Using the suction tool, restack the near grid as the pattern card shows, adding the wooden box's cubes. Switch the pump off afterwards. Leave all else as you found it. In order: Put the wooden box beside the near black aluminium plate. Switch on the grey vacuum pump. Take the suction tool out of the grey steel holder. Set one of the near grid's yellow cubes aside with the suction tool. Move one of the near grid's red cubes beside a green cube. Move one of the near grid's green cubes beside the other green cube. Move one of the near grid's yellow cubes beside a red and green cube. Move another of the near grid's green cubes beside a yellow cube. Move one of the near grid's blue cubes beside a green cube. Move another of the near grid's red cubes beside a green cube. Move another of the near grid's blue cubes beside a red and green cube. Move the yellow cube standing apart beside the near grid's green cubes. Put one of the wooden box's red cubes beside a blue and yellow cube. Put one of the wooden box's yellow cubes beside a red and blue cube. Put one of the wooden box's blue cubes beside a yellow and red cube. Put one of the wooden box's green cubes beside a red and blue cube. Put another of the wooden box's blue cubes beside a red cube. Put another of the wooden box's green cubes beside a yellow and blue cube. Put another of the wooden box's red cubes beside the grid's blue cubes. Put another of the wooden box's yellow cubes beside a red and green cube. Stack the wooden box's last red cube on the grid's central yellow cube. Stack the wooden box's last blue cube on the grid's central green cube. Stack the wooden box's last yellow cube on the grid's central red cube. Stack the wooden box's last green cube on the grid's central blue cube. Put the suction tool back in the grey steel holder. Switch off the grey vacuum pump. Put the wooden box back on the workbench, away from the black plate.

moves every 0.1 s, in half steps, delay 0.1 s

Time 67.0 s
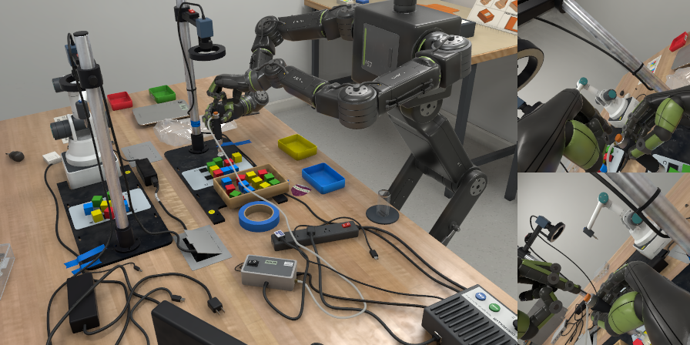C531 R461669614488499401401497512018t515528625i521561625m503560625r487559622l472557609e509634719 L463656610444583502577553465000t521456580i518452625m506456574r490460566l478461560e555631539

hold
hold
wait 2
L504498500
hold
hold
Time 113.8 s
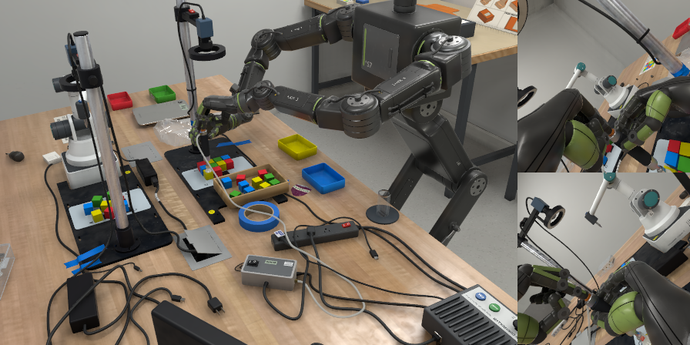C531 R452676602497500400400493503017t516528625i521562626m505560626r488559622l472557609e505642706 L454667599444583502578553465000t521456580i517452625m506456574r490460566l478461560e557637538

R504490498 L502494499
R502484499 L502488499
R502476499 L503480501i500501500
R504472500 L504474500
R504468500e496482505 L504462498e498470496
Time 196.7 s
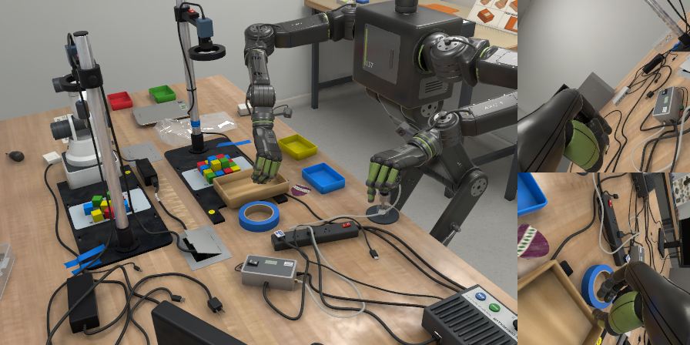C531 R493692565456589491553517417017t515531624i521563625m504563625r487564622l472565609e498624661 L555661485459583462579553530000t521456580i517452625m506456574r490460566l478461560e667612514

R501528502500502500500e503512489
R501538502e504512486
R504544503e505524488
R504544503
R501530502
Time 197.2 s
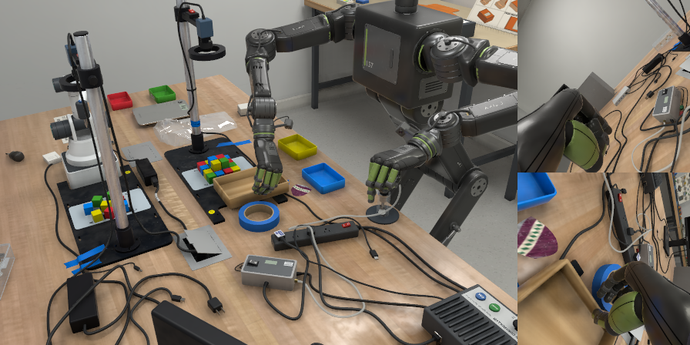C531 R493702565456590491552517416017t515531624i521563625m504563625r487564622l472565609e499628659 L555661485459583462579553530000t521456580i517452625m506456574r490460566l478461560e667612514

R502518504
R501508502
hold
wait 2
Rt500504501i500497501m500496501r500494500l500494500
hold
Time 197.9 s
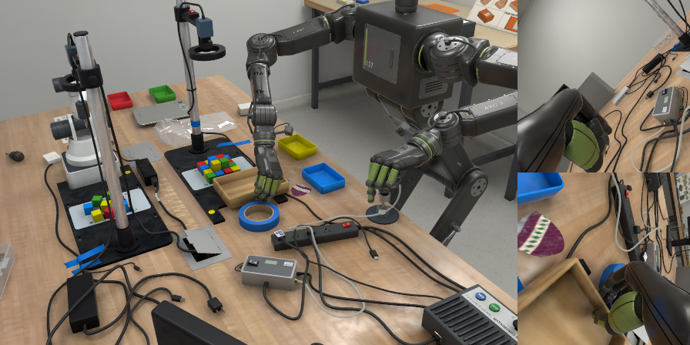C531 R493706565456589491552517416017t515531624i521563625m504563625r487564622l472565609e500632658 L555661485459583462579553530000t521456580i517452625m506456574r490460566l478461560e667612514

Rt500504500i500495500m500495500r500494500l500494500
Rt500501500i500493500m500494500r500494500l501494500
Ri500494500m500494500r500494500l501494500
Ri500493500m500494500r500495500
Rt500505499i500497499m500499499r500495500l500496500
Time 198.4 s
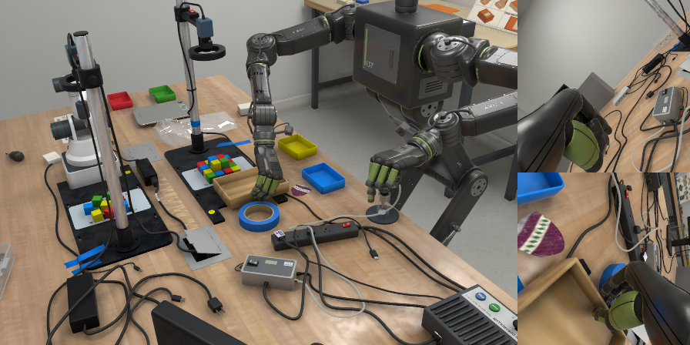C531 R493706565456589491552517416006t515534625i521555626m504554626r487553622l473554610e500632658 L555661485459583462579553530000t521456580i517452625m506456574r490460566l478461560e667612514

Rt501517495i500492496m500498498
Rt502527489i499487493m500496497
Rt503531486i499484491m500494497
Rt503528486i499483491r501498499
Rt502528487i498480491m501492496r502494497l500498500
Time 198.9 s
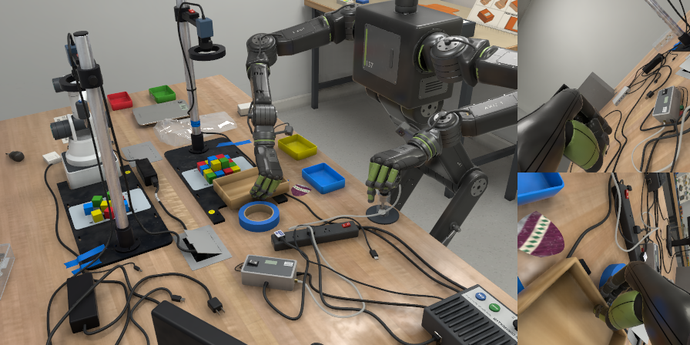C531 R493706565456589491552517416000t516538624i522555626m504552624r487550622l472551610e500632658 L555661485459583462579553530000t521456580i517452625m506456574r490460566l478461560e667612514

hold
hold
Rr500497498
R502492504
R502482504
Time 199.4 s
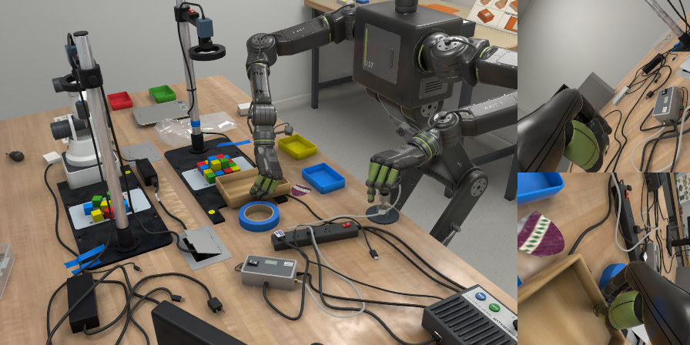C531 R493706565456590491552517416000t517538624i518554625m505551624r488547621l472549610e500632659 L555661485459583462579553530000t521456580i517452625m506456574r490460566l478461560e667612514

R499464503
R499446503r500499500
R499430503
R500418504501502502500e494450506
R500418513501504502500t499528487m500494497r501499500e494446515
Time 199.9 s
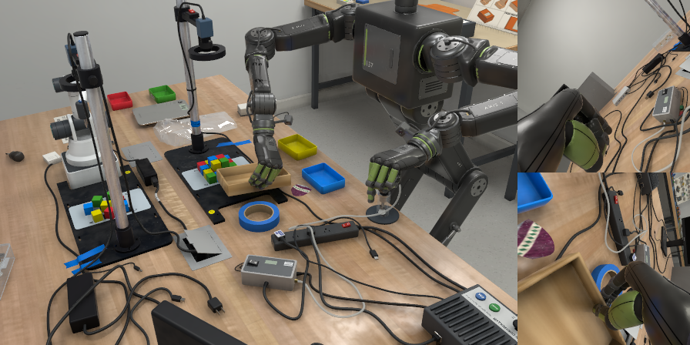C531 R493693565456589491552517416000t517538624i518554626m505551624r488546620l472549610e498623661 L555661485459583462579553530000t521456580i517452625m506456574r490460566l478461560e667612514

R501432527500510500500e495456523
R496454543500518500500e494464535
R495480562502524499500
R495492574500528500500 L499496503
R496498580501530502500
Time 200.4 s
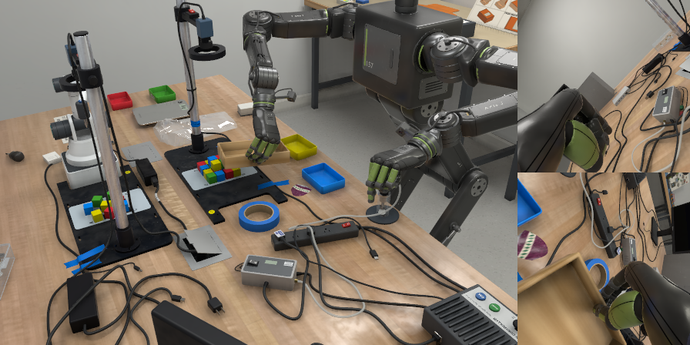C531 R492681577455589498538517409000t517538624i518554626m505551624r489545621l472549610e496615673 L555661485459583462579553530000t521456580i517452625m506456574r490460566l478461560e667612514

R497502582503530501500
R496500580502532499500
R495500578502532499500t498528487i502479491r500499499
R494502581503530501500
R494504581501530502500e509496559
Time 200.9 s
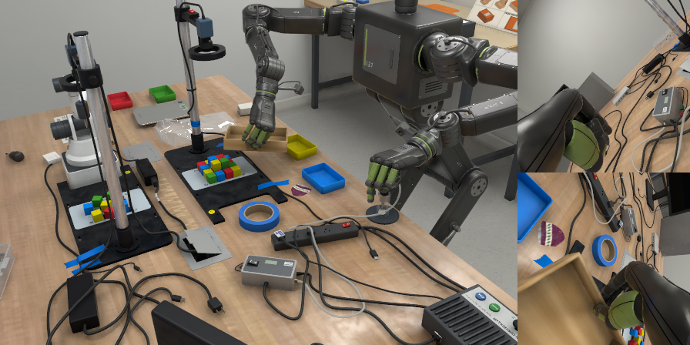C531 R491681597456589510513517402000t517538624i518555626m505551624r489545620l472549610e497615688 L555660485459583462579553530000t521456580i517452625m506456574r490460566l478461560e667612514

R496502580500532500500e513498552
R495500574502530499500
R495502562502524499500
R497500545501516502500t497528487i500480491
R499500532503512501500
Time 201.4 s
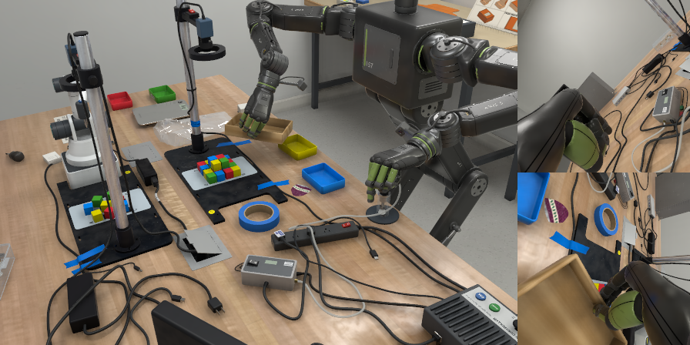C531 R489683619461589522484517403000t517538624i519554626m505550624r488546620l472549610e501616705 L555660485459583462579553530000t521456580i517452625m506456574r490460566l478461560e667612514

R500498521502508499500i499481491
Rt496530486i497486493m500495497r500496498
hold
hold
hold
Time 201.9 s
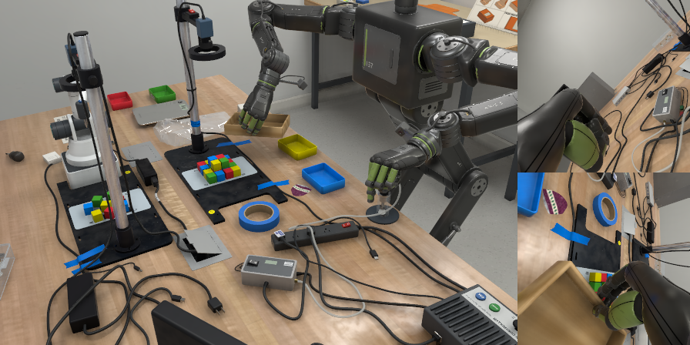C531 R489683622462589524479517404000t517536625i523553625m504551624r487547621l472549610e501616707 L555660485459583462579553530000t521456580i517452625m506456574r490460566l478461560e667612514

R496498514502502499500m500495498r502495498
R490498528502504499500
R479498545500508500500
R472500561500512500500
R466500575500516500500e532500558
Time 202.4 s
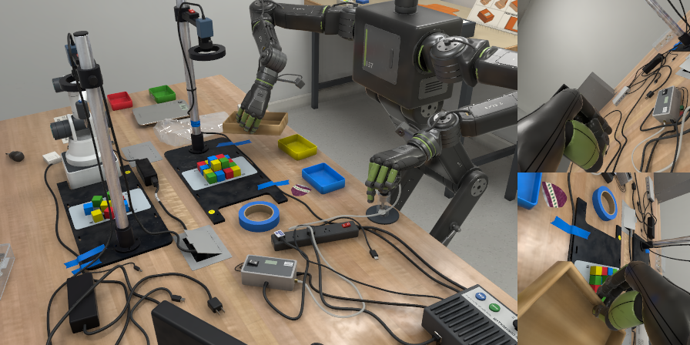C531 R486683627463589526476518405000t517536625i524553625m504551624r488547621l472549610e504617712 L555661485459583462579553530000t521456580i517452625m506456574r490460566l478461560e667612514

R462500585500516500500e539496563
R459500588501516502500
R459498588503518501500
R460498586502518499500r501494496
R460500586500518500500
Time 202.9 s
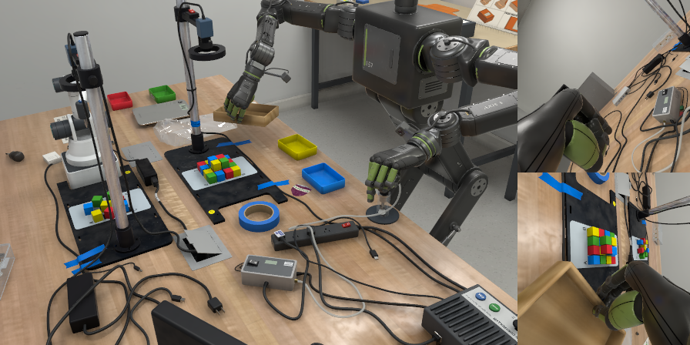C531 R474684653468589532460518410000t517536625i524553625m504551624r488547621l472549610e517617732 L555660485459583462579553530000t521456580i517452625m506456574r490460566l478461560e667612514

R458500586500518500500
R459500588502518499500i496485494r500496497
R458500586503516501500
R460500586501516502500
R460498586500518500500i499482492r501497499
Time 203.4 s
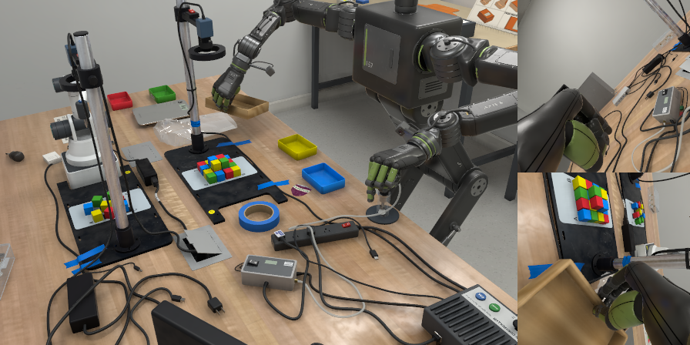C531 R463684677473589537446518418000t516537624i520554626m504551624r488546619l472549610e528619742 L555660486459583462579553530000t521456580i517452625m506456574r490460566l478461560e667612514

R458498586500518500500
R458498586502518499500
R460500586502516499500i502480491r500499499
R458500586501516502500
R457500585501518502500
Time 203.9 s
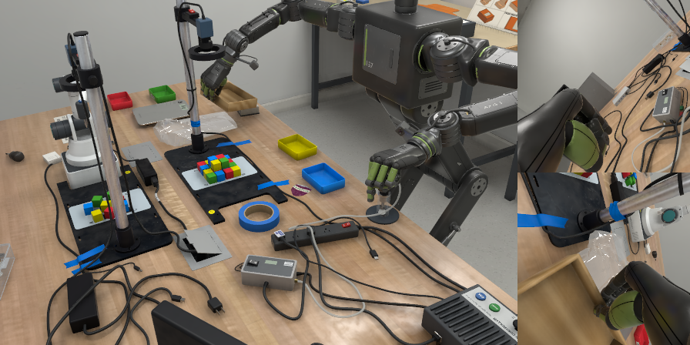C531 R452685701480589541433518428000t515537624i520554626m504551624r488545619l472549610e534620746 L555660486459583462579553530000t521456580i517452625m506456574r490460566l478461560e667612514

R458498586500518500500t497529486i499483492
R460498586502518499500
R460500586502518499500i495486493r501496498
R459500584501516502500t498532485i492491496r502494497e486496492
R460502581501516502500i495489495e483494489
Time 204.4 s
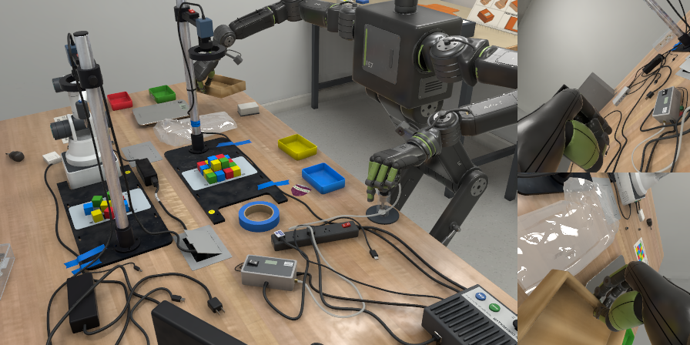C531 R441686726488589543421518441001t513536624i522552625m504551624r488548620l472549610e532620745 L555660486459583461579553530000t521456580i517452625m506456574r490460566l478461560e667612514

R463508575502516499500t501530486i499484493r501497498e475496484
R470524562502512499500i499482492r500499499e474502482
R477538549501510502500e472506481
R485552531e472510479
R492560515500504500500i503481492m501494497
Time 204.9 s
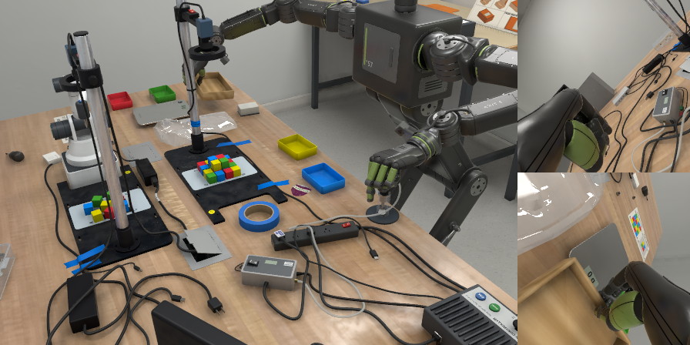C531 R432693744493589545415518451001t513537624i517554625m504551624r489546619l472549610e525620739 L555660486459583461579553530000t521456580i517452625m506456574r490460566l478461560e667612514

R499560507
R503550501
R504532498
R504518498
R502510499
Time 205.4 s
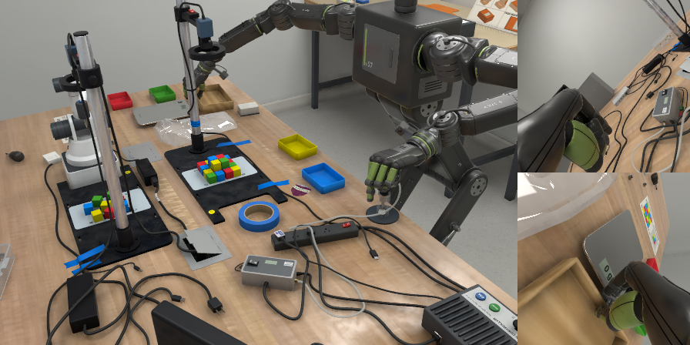C531 R431707745494589544414518452000t513537624i517553625m505551624r489547619l472549610e521625735 L555660486459583461579553530000t521456580i517452625m506456574r490460566l478461560e667612514

R502506499t502529487r500498499
R502502499
hold
hold
hold
